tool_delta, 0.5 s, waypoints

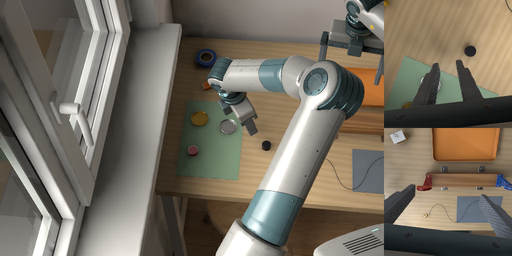R 311 1305 985, 0 100 0, 96 0 -27, 128. L 59 1467 947, 23 97 8, 40 -2 -91, 33. Camera 1523, -5 84 54, 100 7 0

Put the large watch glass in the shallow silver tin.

R500500500 L466448512505473478497
